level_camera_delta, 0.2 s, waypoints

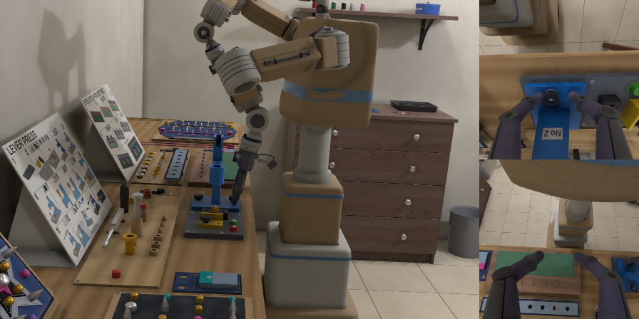R 12 282 1975, 51 86 3, 3 1 -100, 47, tips 0 -33 146, 0 32 146. L 15 523 1640, -22 98 0, 3 1 -100, 38, tips 0 23 146, 0 -32 148. Base. Camera 562, 1 24 97, 100 -5 0

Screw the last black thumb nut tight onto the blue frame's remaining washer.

R502500500500500500501t500500500i500500500 L510501521499497500490t500500500i500510498 B500500500
